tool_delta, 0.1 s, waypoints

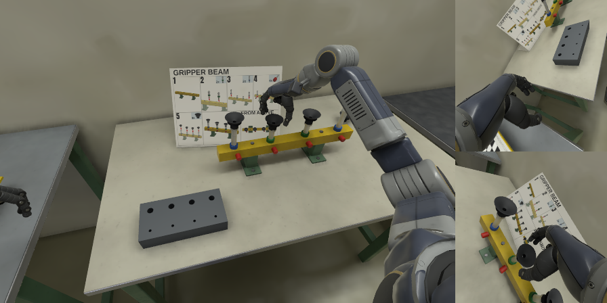R 148 400 556, 0 100 5, -69 -4 72, 67, tips 15 6 124, 24 88 126, 6 88 126, -10 40 66, -21 39 59. L -458 424 212, 0 100 0, -45 0 -89, 52, tips 15 -13 124, 24 -81 125, 6 -80 125, -10 -40 66, -21 -39 60. Base. Head -13 45. Camera 616, 0 71 71, 100 0 0

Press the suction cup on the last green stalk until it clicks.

R499487487498498500502t500500500i500500500m500501499r500500500l500500500 L500500500500499500499t500500500i500499500l500500500 B500500500 E505500
